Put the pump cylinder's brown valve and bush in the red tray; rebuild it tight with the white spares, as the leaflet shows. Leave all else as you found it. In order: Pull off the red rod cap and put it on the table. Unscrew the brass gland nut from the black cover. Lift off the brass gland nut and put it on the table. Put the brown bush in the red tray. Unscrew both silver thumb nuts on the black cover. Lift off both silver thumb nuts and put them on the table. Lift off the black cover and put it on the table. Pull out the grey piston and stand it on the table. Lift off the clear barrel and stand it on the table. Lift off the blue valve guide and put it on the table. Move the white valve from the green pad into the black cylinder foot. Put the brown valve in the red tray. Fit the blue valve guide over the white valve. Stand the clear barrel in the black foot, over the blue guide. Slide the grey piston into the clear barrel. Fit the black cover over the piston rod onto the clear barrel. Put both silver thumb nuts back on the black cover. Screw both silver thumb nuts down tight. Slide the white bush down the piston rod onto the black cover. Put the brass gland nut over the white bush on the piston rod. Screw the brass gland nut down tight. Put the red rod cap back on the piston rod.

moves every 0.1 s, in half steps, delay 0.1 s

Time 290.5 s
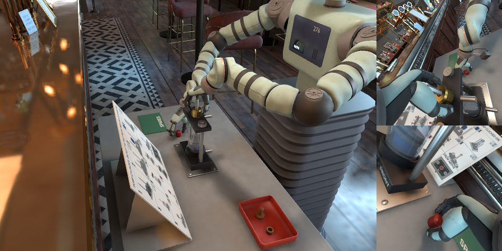C535 R493685504500600500421500439038t513514604i520564605m506565605e536608581 L510634467501600499591498458044t513489604i521433605m505432605e577588399

L501496502499396503500
L501498502498396501500
L501498502498394501500
L501496502497402502500
L503494501496440500500
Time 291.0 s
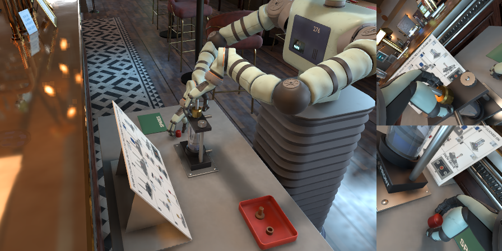C535 R492685504500600500421500439038t513514604i520564605m506565605e536608581 L510634468500600501585499553044t513489604i521433605m505432605e568589412

hold
hold
hold
hold
Lt499496500i499503500m500503500
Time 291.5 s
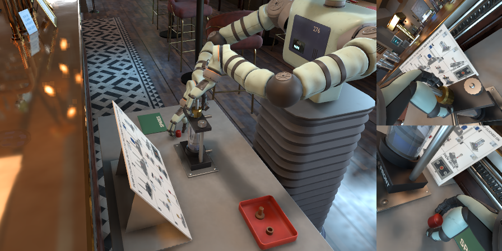C535 R493685504500600500421500439038t513514604i520564605m506565605e536608581 L510633467500600500575500567044t513489604i521433605m505432605e565587418

Lt499494500i499505500m500505500
Lm500505500
L502498499t500495500i500505500m500505500
Lt500496500i500505500m500505500
L503498498501502502500t500499500i500505500m500505500
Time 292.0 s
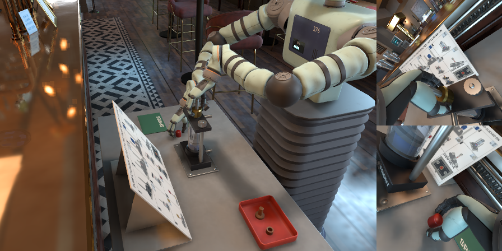C535 R492685505500600500421500439038t513514604i520564605m506565605e536608581 L510633468501600500575500567033t512484604i520438605m505438605e565587418

Li500501500m500501500
L504496500500502500500t501492498i500504499m500503498
L503496501500504500500t501483496i499507498m500507497
L503498501500510500500t502478494i499511497m500510496
L504496500500546500500
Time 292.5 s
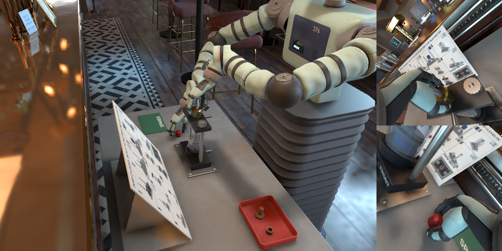C535 R492685504500600500421500439038t513514604i520564605m506565605e536608581 L510633468500600500577500564029t513482604i520440605m505440605e565587418

L503496498500584500500i499511498m500511497
L503498498500600500500
L503498498502604499500
L503498501503606501500
L503498501503606501500
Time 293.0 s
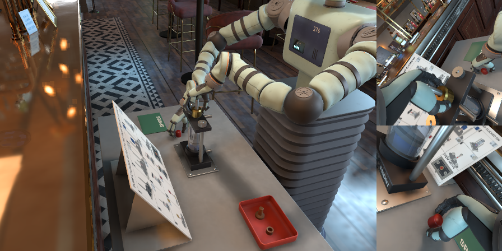C535 R492685504500600500421500439038t513514604i520564605m506565605e536608581 L510634467501600499599499487028t513481604i521440605m505440605e574590404

L504498500500604500500
L504498500502602499500
L503498501502604499500
L503496501502604499500
L504496500502604499500
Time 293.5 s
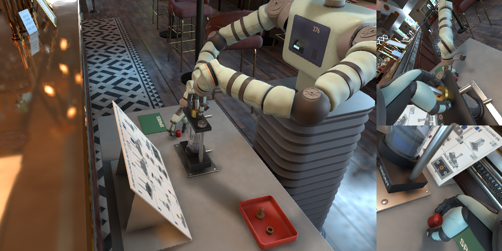C535 R492685504500600500421500439038t513514604i520564605m506565605e536608581 L510634467500600499544499410028t513481604i521440606m505440605e576589400

L504498500503604501500
L504498500500604500500
L504496500498602501500
L504496500498602501500
L504496500498596501500
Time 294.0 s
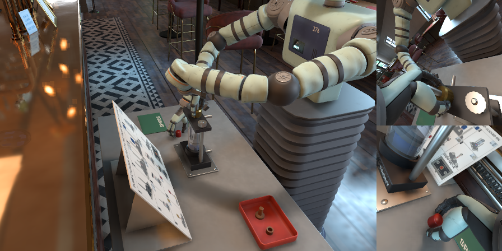C535 R492685504500600500421500439038t513514604i520564605m506565605e536608581 L510634468500600501449501414028t513481604i521440606m505440605e564587420

L504496500498560501500
hold
hold
L505496497498500501500m500510496
Lt500480494
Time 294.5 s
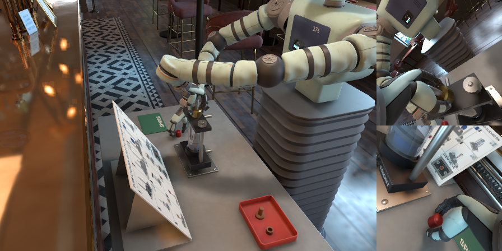C535 R492685504500600500421500439038t513514604i520564605m506565605e536608581 L510634468500600501421501438028t514481604i521440606m505441605e559582437

Lt500485496i498509497m500508497
Lt500495499i499503499m500503499
L505496497500498500500t500501500i500499500m500499500
L505496497500496500500t500501500i500499500m500499500
L503498498500488500500t500501500i500498500m500498500
L503498498500454500500t500502500i500498500m500498500
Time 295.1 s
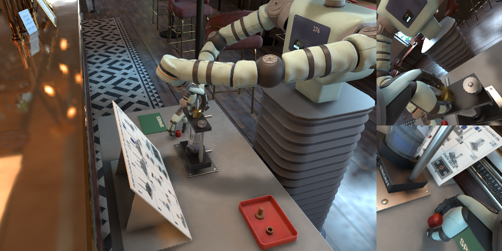C535 R492685505500600500421500439038t513514604i520564605m506565605e536608581 L510634468500600500422500437032t513483604i521439605m505439605e559582437

L505496497500416500500t500505500i500494500m500494500
L507496496500398500500t500506500i500494500m500494500
L505496497501396502500t500504500i499496500
L503496498503396501500e549512411
L503498501503396501500
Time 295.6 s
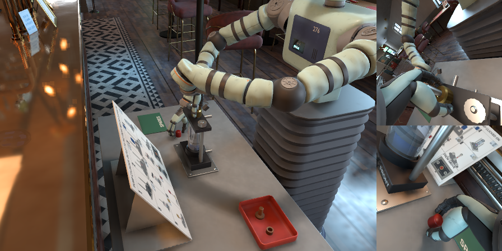C535 R492685504500600500421500439038t513514604i520564605m506565605e536608581 L510634467500600498484498401043t513489604i521432605m505433605e568589413

L503498501503394501500
L503498501503394501500
L504496502501396502500e514486476
L504496502501398502500
L503496501501396502500
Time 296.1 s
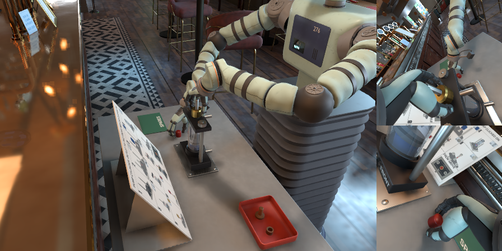C535 R493685504500600500421500439038t513514604i520564605m506565605e536608581 L510634467501600499575498433044t513489604i520432605m505432605e576586398

L503496501499396503500
L502496503499394503500
L501496502498394501500
L501496502498396501500
L503496501497404502500
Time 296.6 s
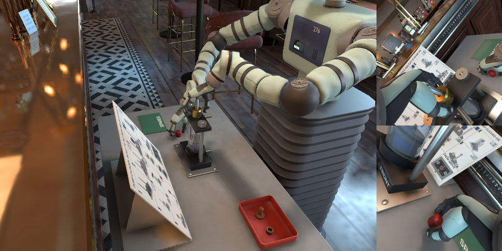C535 R493685504500600500421500439038t513514604i520564605m506565605e536608581 L510634467501600501596499526044t513489604i520432605m505432605e570586408

L503496501497440502500
L503496501
L503496498497496499500
L503496498
L503496498500500500500
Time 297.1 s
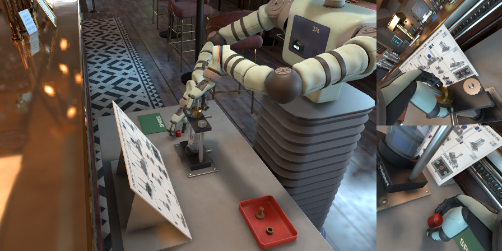C535 R492685505500600500421500439038t513514604i520564605m506565605e536608581 L510634468500600500574500567044t513489604i520432605m505432605e564584418

Lt499497500i500503500m500503500
Lt499494500i500505500m500505500
L503498501i500505500m500505500
Lt500495500i500505500m500505500
L502498499500502500500t500496500i500505500m500505500
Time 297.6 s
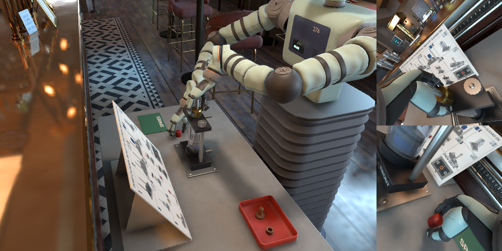C535 R492685504500600500421500439038t513514604i520564605m506565605e536608581 L510634468500600500574500567036t512485604i520436605m505436605e564584418

Lt500496500i500505500m500505500
Lt500498500i500502500m500502500
L504496500500502500500t501489498i499505499m500504498
Lt502481495i499509498m500508497
L504498500500504500500t502479494i499511497m500510496
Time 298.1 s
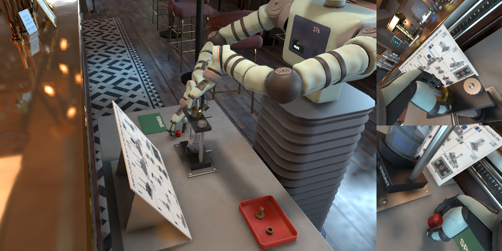C535 R492685504500600500421500439038t513514604i520564605m506565605e536608581 L510634468500600500575500566031t513483605i520439606m505440606e564584418

L503496498501512502500t502478494i499513497m500511497
L502496499503546501500m500512496
L502496499502584499500i498512497
L503498498500600500500e541510432
L504498500500604500500
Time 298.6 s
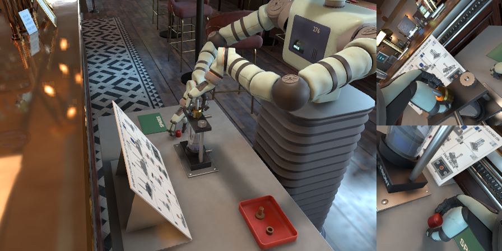C535 R492685504500600500421500439038t513514604i520564605m506565605e536608581 L510634468501600500593499536028t513481604i521441605m505441605e569587410

L504498500500604500500
L504498500503604501500
L504498500503604501500
L504498500503604501500
L503496498502604499500
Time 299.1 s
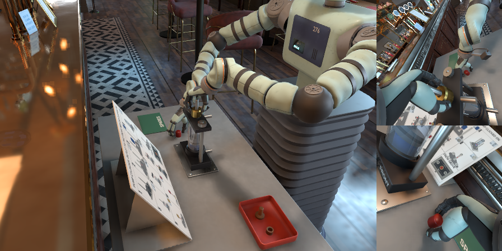C535 R492685504500600500421500439038t513514604i520564605m506565605e536608581 L510634468500600499581499441028t513481604i521441605m505441605e576586398

L502496499502602499500
L503498501502604499500
L504498500500604500500
L504498500500604500500
L503496501500604500500
